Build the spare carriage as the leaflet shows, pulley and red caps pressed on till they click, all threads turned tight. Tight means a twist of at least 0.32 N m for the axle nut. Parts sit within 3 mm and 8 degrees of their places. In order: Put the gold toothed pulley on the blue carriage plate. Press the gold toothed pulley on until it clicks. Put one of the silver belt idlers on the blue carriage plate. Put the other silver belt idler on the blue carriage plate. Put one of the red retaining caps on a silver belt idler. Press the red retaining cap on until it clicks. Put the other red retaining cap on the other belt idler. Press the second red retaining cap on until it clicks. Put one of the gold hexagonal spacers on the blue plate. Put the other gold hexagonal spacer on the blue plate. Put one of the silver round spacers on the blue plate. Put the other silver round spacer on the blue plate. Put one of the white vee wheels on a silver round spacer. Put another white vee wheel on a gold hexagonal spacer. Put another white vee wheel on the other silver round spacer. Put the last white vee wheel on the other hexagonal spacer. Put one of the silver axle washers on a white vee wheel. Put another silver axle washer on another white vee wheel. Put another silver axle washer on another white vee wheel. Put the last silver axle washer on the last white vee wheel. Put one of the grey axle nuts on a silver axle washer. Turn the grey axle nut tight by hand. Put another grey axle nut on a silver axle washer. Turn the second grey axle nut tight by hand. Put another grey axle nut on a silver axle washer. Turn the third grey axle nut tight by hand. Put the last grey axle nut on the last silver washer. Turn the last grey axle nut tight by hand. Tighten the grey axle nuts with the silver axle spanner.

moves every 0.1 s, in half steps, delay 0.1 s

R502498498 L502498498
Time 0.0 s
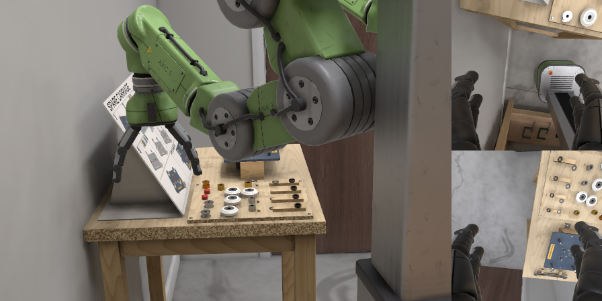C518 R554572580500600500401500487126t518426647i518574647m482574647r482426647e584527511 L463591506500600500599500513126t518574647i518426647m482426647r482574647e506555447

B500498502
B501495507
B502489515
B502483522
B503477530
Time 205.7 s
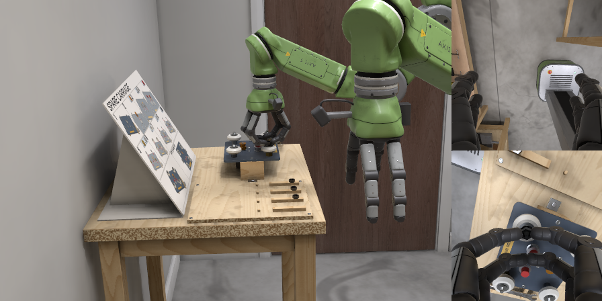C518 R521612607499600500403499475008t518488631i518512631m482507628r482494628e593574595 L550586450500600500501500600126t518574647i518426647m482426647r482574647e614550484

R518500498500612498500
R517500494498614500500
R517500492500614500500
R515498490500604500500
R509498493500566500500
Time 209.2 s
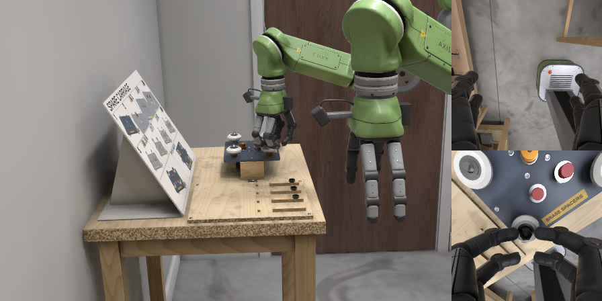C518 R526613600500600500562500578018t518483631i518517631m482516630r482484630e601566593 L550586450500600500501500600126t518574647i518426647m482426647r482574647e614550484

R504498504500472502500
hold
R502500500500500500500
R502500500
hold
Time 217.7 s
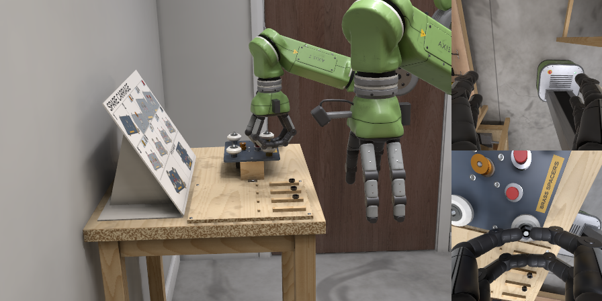C518 R524613599500600500596500526007t518488630i518511630m482506626r482495627e598568592 L550586450500600500501500600126t518574647i518426647m482426647r482574647e614550484

R486496505500614500500t500508496i500487493m500493497r500507497
R487498509500614500500i500487493m500494497r500506497
R489498513500616500500t501507496i500489494m500496498r500505497
R493498515500616500500t501505498i500492496m500499500r500502499
R496498517500614500500t500504498i500493497m500500501r500501500
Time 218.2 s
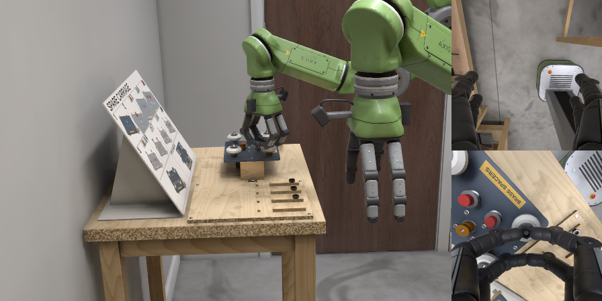C518 R519613600500600500564500423008t518488630i518512631m482506627r482494628e593570593 L550586450500600500501500600126t518574647i518426647m482426647r482574647e614550484

R500498518500614500500
R504498518500614500500i500493496m500499499
R506500517500614500500
R510500515500614500500
R514500515500616500500
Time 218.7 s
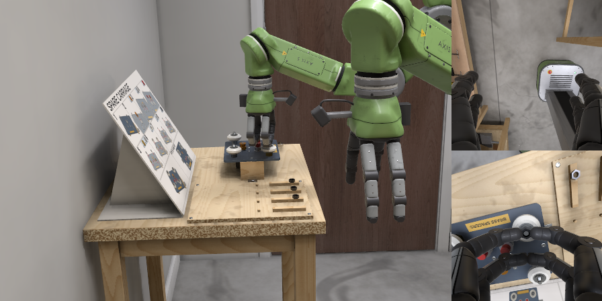C518 R518613605500600500465500406009t518488631i518512631m482507628r482494629e592572595 L550586450500600500501500600126t518574647i518426647m482426647r482574647e614550484

R515498512500614500500m500498499
R517498508500614500500i500492496r500502498
R519498506500614500500t500505497
R520498502500614500500
R520498498500614500500m500497499
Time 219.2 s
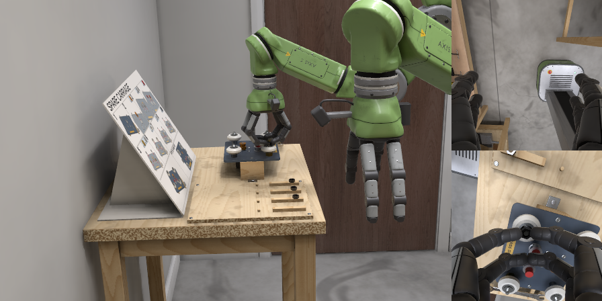C518 R522613607500600500401500483009t518487631i518512631m482507628r482494628e594575595 L550586450500600500501500600126t518574647i518426647m482426647r482574647e614550484

R519498494500614500500
R517498490500614500500
R515498488500606500500m500498499
R509498491498568500500
hold
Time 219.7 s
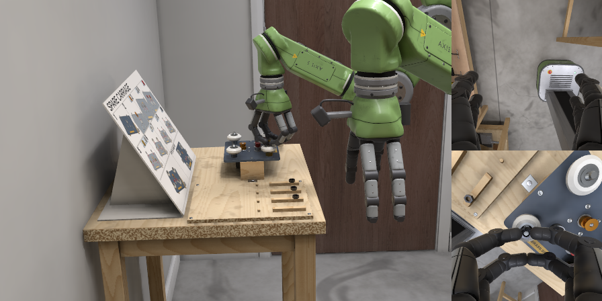C518 R526613606500600500435500576009t518488631i518512631m482506628r482494628e597577595 L550586450500600500501500600126t518574647i518426647m482426647r482574647e614550484

R502498500500504500500
hold
Rt500504498i500494497m500499499r500502499
R502498500500494500500t500501499i500498499m500499500r500501500
R502498502500484500500t500499500i500501500m500501500r500499500
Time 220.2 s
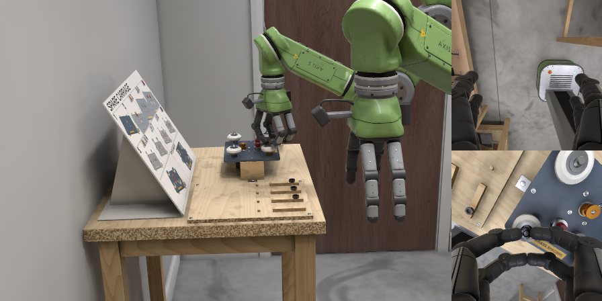C518 R526613606500600500444500583009t518488631i518512631m482507628r482494628e597577594 L550586450500600500501500600126t518574647i518426647m482426647r482574647e614550484

R497498506500448500500t500499500i500501500m500501500
R491500509500408500500t500498500i500502500m500502500r500498500
R487500509500388500500t500497500i500502500m500503500r500497500
R486498505500384502500t500495500i500504500m500506501r500494501
R484498504500384502500m500507501r500493501
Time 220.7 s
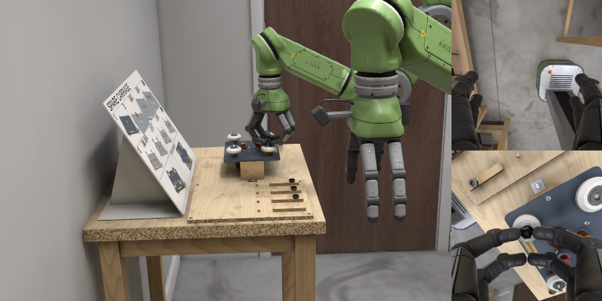C518 R524613607500600500408500539014t518485631i518515631m482509628r482491628e596576595 L550586450500600500501500600126t518574647i518426647m482426647r482574647e614550484

R486498499500384500500t500499500i500502500m500506502
R485498495500384500500i500500499r500496501
R487498491500384502500m500502501
R489498489500384502500i500499500
R491498487500384500500t501501499
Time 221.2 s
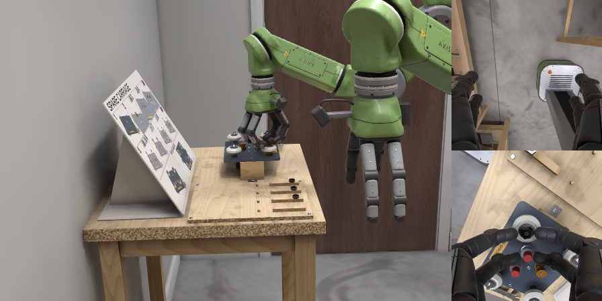C518 R520613607500600500415500447019t518482631i518517631m482516630r482484630e592573595 L550586450500600500501500600126t518574647i518426647m482426647r482574647e614550484

R494498484500384500500
R498498482500384502500
R502500482500384502500
R504498481500384500500
R508498483500384500500
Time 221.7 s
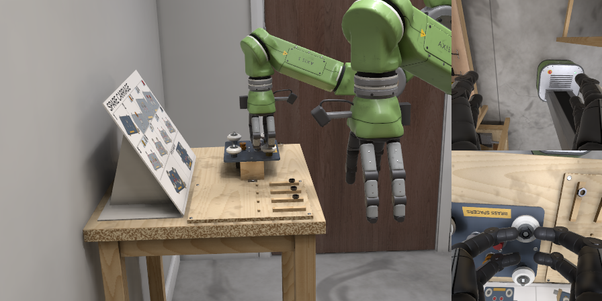C518 R518613602500600500515500401018t519483630i518517631m482516630r482484630e592571594 L550586450500600500501500600126t518574647i518426647m482426647r482574647e614550484

R512498485500384502500
R517500488500384502500
R517500492500384500500
R518498496500384500500
R518498498500392500500
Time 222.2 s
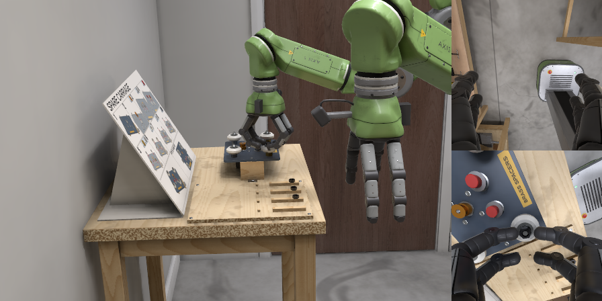C518 R521613599500600500590500456018t519483630i518517631m482516630r482484630e596569592 L550586450500600500501500600126t518574647i518426647m482426647r482574647e614550484

R514498501500432500500
R506500501500474500500
hold
hold
R502498500500502500500t500503501i500497500m500498501r500502501
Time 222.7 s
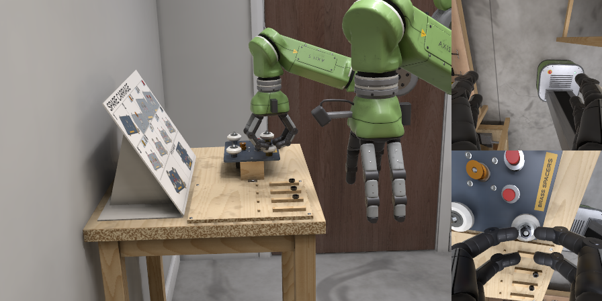C518 R523613599500600500599500517018t519483630i518517631m482516630r482484630e598568592 L550586450500600500501500600126t518574647i518426647m482426647r482574647e614550484

R502498500500510500500t500505501i500495500m500495501r500504501
R496498500500538500500t500505500i500495500m500495500r500505500
R490498501500570500500t500499500i500495500m500495500r500505500
R488500503500596500500t500503497i500494496m500494496r500505497
R486500505500610500500t500509493i500485490m500487491r500513491
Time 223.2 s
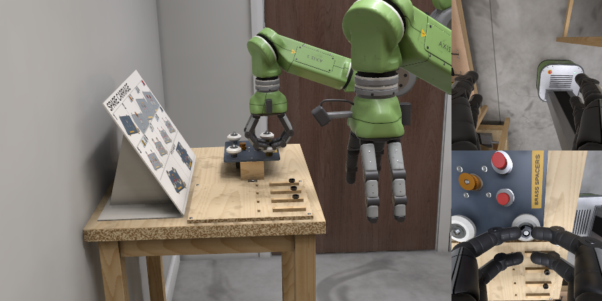C518 R522612598500600500600500490011t519486631i518513631m482512631r482488631e597568592 L550586450500600500501500600126t518574647i518426647m482426647r482574647e614550484

R485498510500616500500t500513492i500483488m500484489r500515489
R489498513500618500500t499511493i500484490m500489493r500511493
R492496517500618500500t499512494i500483490m500489494r500512494
R496496519500618500500t500511495i500484491r500511495
R500496518500618500500t500508496i500487493m500494497r500507497
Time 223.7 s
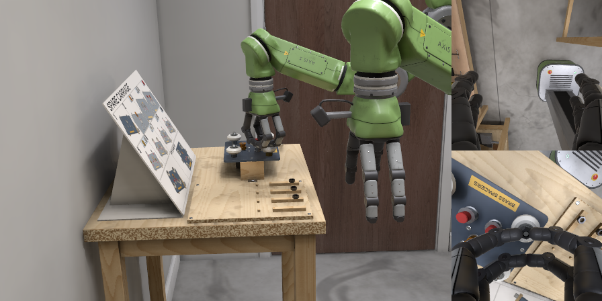C518 R519613601500600499551500414007t518488629i518511630m482505626r482494627e592570593 L550586450500600500501500600126t518574647i518426647m482426647r482574647e614550484

R504498518500618500500t500504498i500492496m500498500r500502499
R508498517500618500500t500503499i500494497m500500501r500499501
R512498515500618500500
R515500512500618500500t500504498i500493496m500499499r500501499
R517500510500616498500
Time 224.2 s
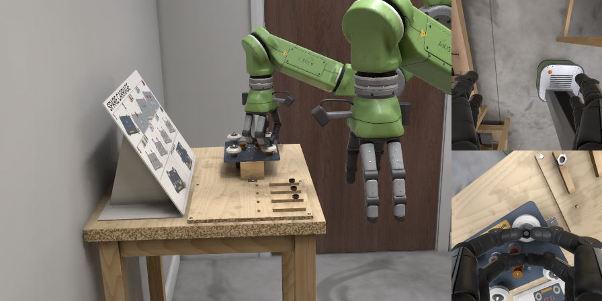C518 R519612606499600500439499421009t518488631i518512631m482506628r482493629e592573595 L550586450500600500501500600126t518574647i518426647m482426647r482574647e614550484

R519500508500616498500
R521500504500616500500i500491495m500498499r500503499
R520498500500618500500
R520498496500618500500m500497499
R519498492500618500500
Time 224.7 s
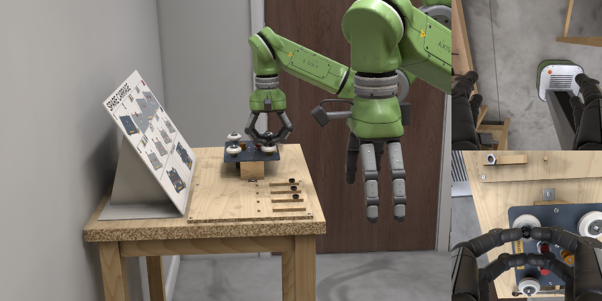C518 R523613607500600500400500505009t518488631i518512631m482506628r482493628e595575595 L550586450500600500501500600126t518574647i518426647m482426647r482574647e614550484

R517498490500610500500
R511498493500570500500
R506498495500526500500
Ri499492495m500499499r500501499
Ri499492495
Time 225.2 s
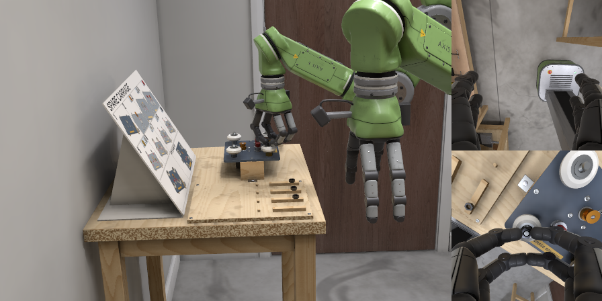C518 R526613606500600500438500578009t518488631i518512631m482506628r482493628e597577594 L550586450500600500501500600126t518574647i518426647m482426647r482574647e614550484

Rt500503498i499493496
R502498500500500500500t500501500i500497499m500499500r500501500
Rt500499500i500500501m500501500r500500501
R502498500500500500500t500499500i500501500r500499500
Rt500498500i500502500m500502500r500498500
R504490498500490500500t500497500i500502500m500503500r500497500
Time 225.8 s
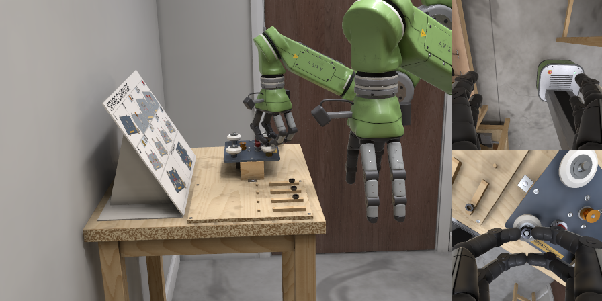C518 R526612606500600500439500579012t518486631i518514631m482507628r482492629e597577595 L550586450500600500501500600126t518574647i518426647m482426647r482574647e614550484

R503480492500474500500t500495499i500505499m500507500r500493500
R504472477502446500500t500497499m500508501r500493501
R506472463502420498500i500502499r500494501
R505484453504400498500m500504502
R503502449504392500500t500501500i500499500r500498501
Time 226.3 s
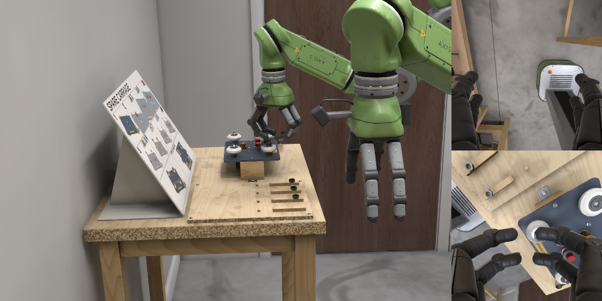C518 R527607600501600501410500544021t518482630i518519630m482515629r482484630e598573593 L550586450500600500501500600126t518574647i518426647m482426647r482574647e614550484

R500522444504388500500
R500536440502388500500
R502544438502390502500
R503544435502390504500
R507542431502388504500
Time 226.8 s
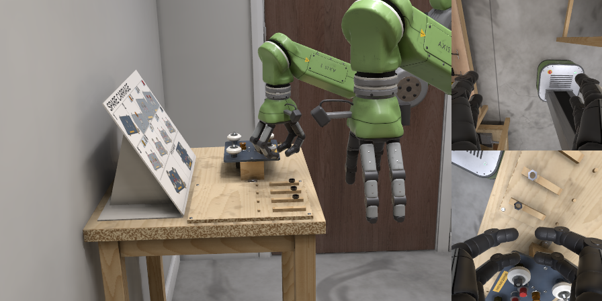C518 R527614586498600504411500455019t518483630i518518630m482517630r482483630e602574588 L550586450500600500501500600126t518574647i518426647m482426647r482574647e614550484

R509540431502390504500
R509536435500400504500
R510530445500414504500
R508520463498442502500
R506514481498470502500
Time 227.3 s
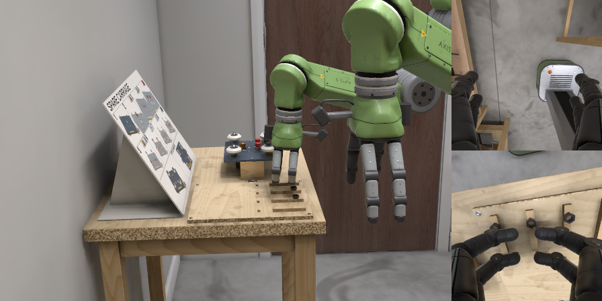C518 R529625568492600501490500401019t518483630i518518630m482517630r482483630e607577585 L550586450500600500501500600126t518574647i518426647m482426647r482574647e614550484

R503506494
hold
R502498502500500500500
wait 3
R500500502
R500506502
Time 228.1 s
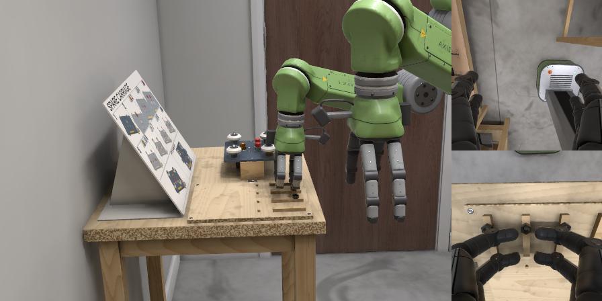C518 R529626566491600500498500400019t518483630i518518630m482517630r482483630e608577585 L550586450500600500501500600126t518574647i518426647m482426647r482574647e614550484

R500510500
R502510500
R502510502
R502508502
R502504502
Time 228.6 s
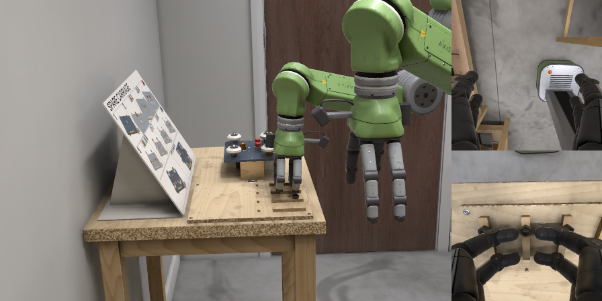C518 R529629566491600500498500400019t518483630i518518630m482517630r482483630e608578585 L550586450500600500501500600126t518574647i518426647m482426647r482574647e614550484

hold
hold
Rt500501500i500499500m500499500r500501500
Rt500505500i500495500m500495500r500505500
hold
Ri500495500m500495500r500505500
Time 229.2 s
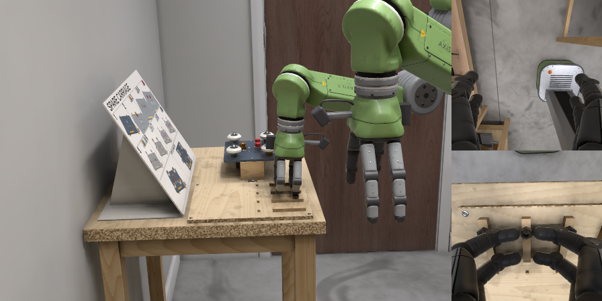C518 R529629566491600500498500400014t518486630i518515630m482514630r482486630e609578585 L550586450500600500501500600126t518574647i518426647m482426647r482574647e614550484

Rt501500500i500498500m500496500r500504500
Rt500502498i500494497m500494497r500506497
Rt500509494i500485491m500487491r500513491
Rt500513491i500479486m500482486r500518486
Ri500482489m500487491r500513491
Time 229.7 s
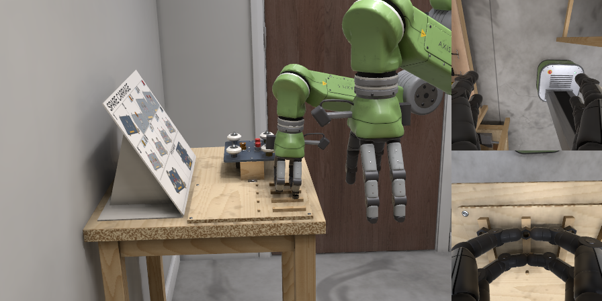C518 R529629566491600500498500400008t518488629i518511629m482506627r482494627e609578585 L550586450500600500501500600126t518574647i518426647m482426647r482574647e614550484

Rt500512494m500486492r500514492
Rt500511495i500483491m500487493r500513493
R498490502500494500500t500510495i500484492m500488494r500511494
R495478507500484500500t500509495i500486493m500490494r500510494
R485460514500462500500t500508496i500488493m500492495r500508495
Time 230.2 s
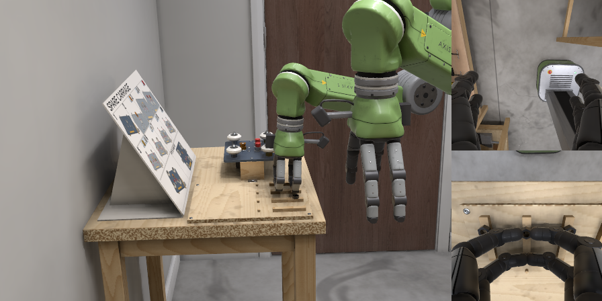C518 R528628566491600500501500400007t518489630i518512630m482506628r482494628e608578585 L550586450500600500501500600126t518574647i518426647m482426647r482574647e614550484

R478446522500436500500t500506497i500489495m500494497r500506497
R473436529500418500500t500505497i500491495m500496497r500505497
R471434531500410500500t500505497i500492496m500497498r500504498
R471444533500406500500i500493496r500503498
R473458535500404500500t500505497
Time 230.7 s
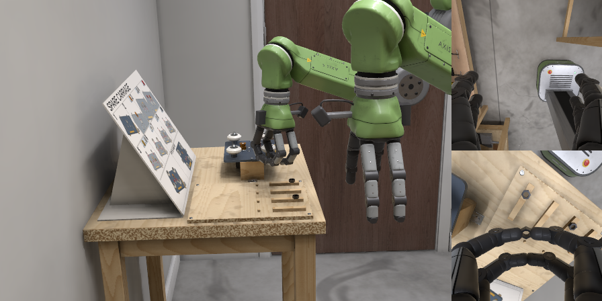C518 R522615572492600495555500416008t518488630i518512630m482506628r482494628e601572586 L550586450500600500501500600126t518574647i518426647m482426647r482574647e614550484

R476476539502404500500m500497499r500502499
R476488541502404500500
R476498543500404500500
R476498545500402502500m500497498
R479498546500404502500
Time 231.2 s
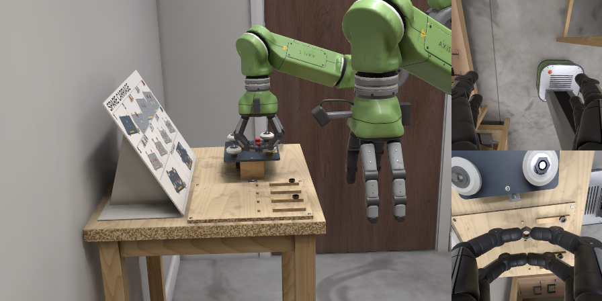C518 R515609581500600491599499488008t518488630i518512630m482506629r482494628e591564589 L550586450500600500501500600126t518574647i518426647m482426647r482574647e614550484

R479498548500404502500
R475498551500404502500
R476498555500404502500
R477498553500412502500
R479498546502422502500
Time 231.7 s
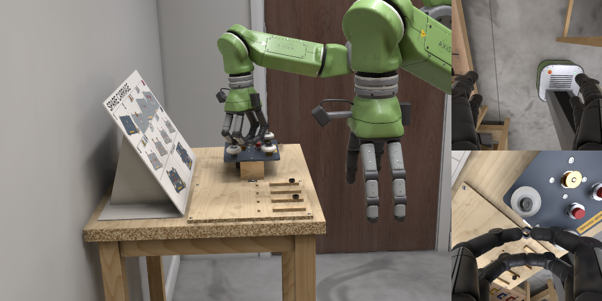C518 R508609596507600493567500574008t518488630i518512630m482506628r482493628e581555593 L550586450500600500501500600126t518574647i518426647m482426647r482574647e614550484

R485498534502442502500
R492498519500468502500
R499498508500486502500
hold
R502498500
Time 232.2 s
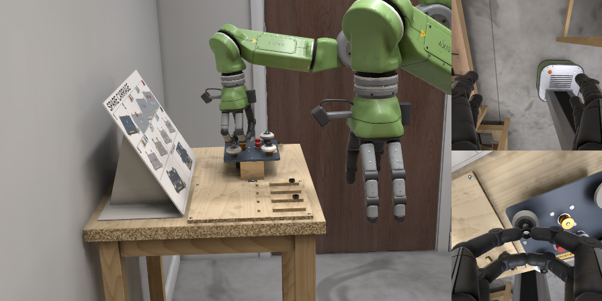C518 R505609602508600497536500593008t518488630i518512630m482506628r482493628e577551596 L550586450500600500501500600126t518574647i518426647m482426647r482574647e614550484

hold
hold
R502502500
R502506498
R502510498
R502508500
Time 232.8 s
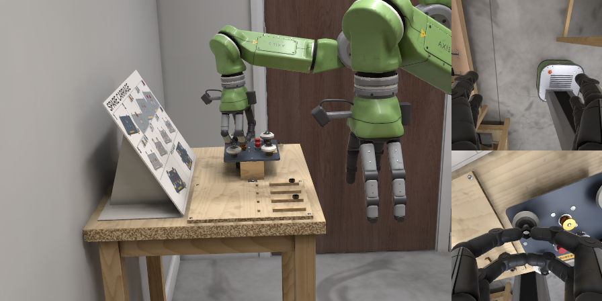C518 R504610602507600497536500593008t518488630i518512630m482506628r482493628e577551595 L550586450500600500501500600126t518574647i518426647m482426647r482574647e614550484

R502506500502502504500
R502504500503506508500
R502502498505520510500
R499500494505542510500
R495500490505576506500i501492496r500503498
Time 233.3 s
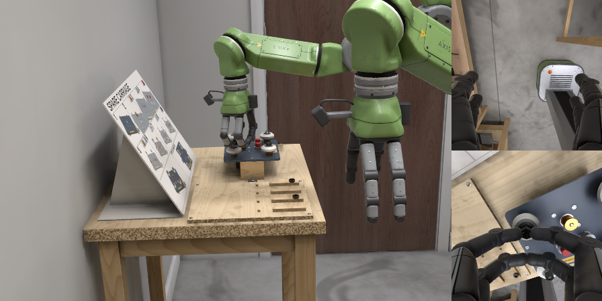C518 R504612602502600499545500589008t518488630i518512630m482506628r482493628e579554595 L550586450500600500501500600126t518574647i518426647m482426647r482574647e614550484

R491500489502604502500i501492496
R487500489500618500500i501492496
R483500494500622500500i501492496
R484498498500624500500
R484498502500622500500i501491496m500496498r500504498
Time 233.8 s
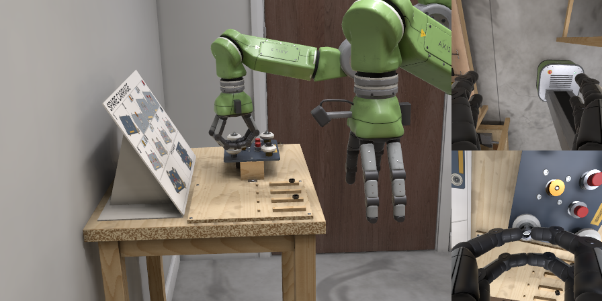C518 R500612599500600500599500512008t518488630i518512630m482506628r482494628e577557594 L550586450500600500501500600126t518574647i518426647m482426647r482574647e614550484

R484500506500622500500
R485498510500622502500
R487498513500622502500
R492500517500622500500
R496500519500622500500
